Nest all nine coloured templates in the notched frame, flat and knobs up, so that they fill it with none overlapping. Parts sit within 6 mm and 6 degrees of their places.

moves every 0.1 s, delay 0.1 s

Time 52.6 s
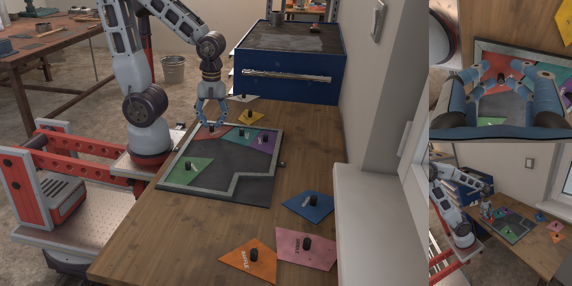C530 R500625508501600500600499497038t518472647i518527647m482519645r482482645e421516531

R518480517500489501500r500491501
R531487529500480501500t500501500m500505501
R541495538500473500500m500503501
R546499543501470500500
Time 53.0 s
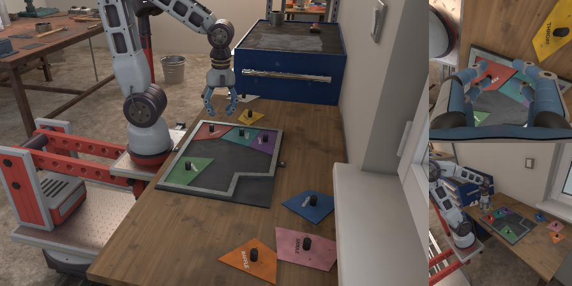C530 R512619519500600499597500522040t518472647i518528647m482527646r482473646e428515526

R545501542501471500500r500499500
R540504536501477499500
R533507529501484499500
R523508521501491500500
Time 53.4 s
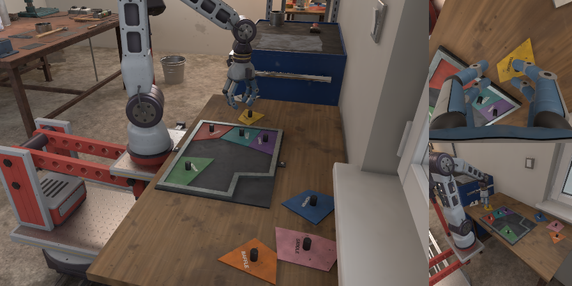C530 R528620534500600499585500553040t518472647i518528647m482528647r482472646e445514525

R515507514501496500500
R508504507
hold
hold
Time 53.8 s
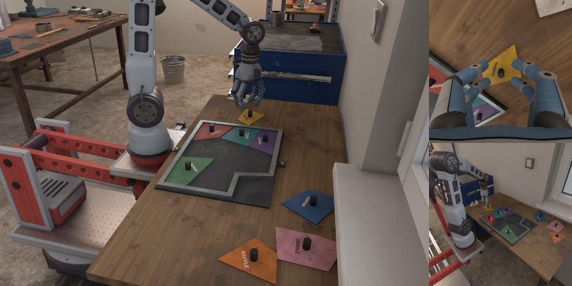C530 R532622538500600500583500556040t518472647i518528647m482528647r482472646e451514526

hold
R500508499t500504500i500496500m500496500r500503500
R500516500t500506500i500495500m500495500r500504500
R500519500i500495500m500495500
R500516500t500502499m500497499
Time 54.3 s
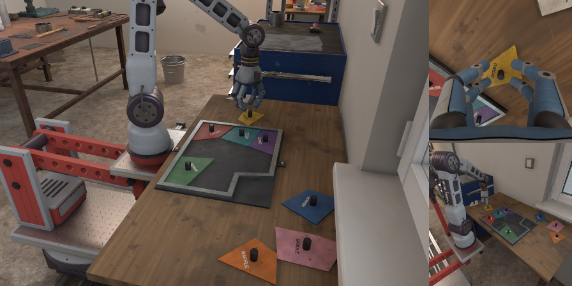C530 R532626538500600500583500556032t518477647i518525647m482524647r482475646e454514527

R500510500t500506498i500491497m500491497r500508498
Rt500501500i500499500m500499500r500502500
Rt500499501
hold
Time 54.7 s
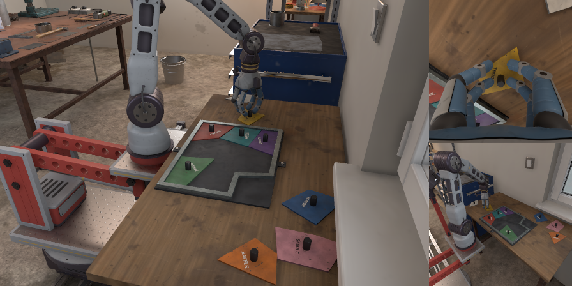C530 R532630538500600500583500556027t518479647i518521646m482521646r482479646e455514527

Rt500498501i500502501m500497501r500503501
Rt500498500m500492498r500507498
Rt500499500i500501500r500508498
Rm500492498r500508498
Rm500492497r500506498
